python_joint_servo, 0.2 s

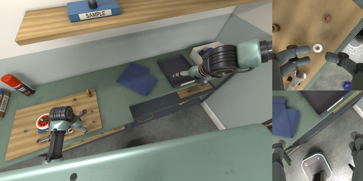R joints -20 126 141 -117 47 14, 418 -340 1127, 40 -12 -91, -43 -90 -7, 126, tips 0 -75 146, 12 74 147, -12 74 147. L joints -12 14 112 14 -99 44, 355 292 856, 0 0 -100, -78 -62 0, 26, tips 0 22 129, 12 -21 131, -12 -21 131. Torso joints 827. Base. Camera 121 -13 1574, 52 -9 -85, -17 -99 0
right.servo_j([-0.351, 2.200, 2.468, -2.042, 0.816, 0.251])
right.gripper.move(0.126)
right.move_thumb(0.000, -0.075, 0.146)
right.move_index(0.012, 0.074, 0.147)
right.move_middle(-0.012, 0.074, 0.147)
left.servo_j([-0.201, 0.242, 1.954, 0.244, -1.737, 0.766])
left.gripper.move(0.026)
left.move_thumb(0.000, 0.022, 0.129)
left.move_index(0.012, -0.021, 0.131)
left.move_middle(-0.012, -0.021, 0.131)
torso.move(0.827)
base.move(0.000, 0.000, 0.000)

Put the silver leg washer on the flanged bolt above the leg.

right.servo_j([-0.352, 2.201, 2.468, -2.042, 0.815, 0.251])
left.servo_j([-0.205, 0.224, 1.900, 0.223, -1.681, 0.746])
left.move_thumb(0.000, 0.022, 0.130)
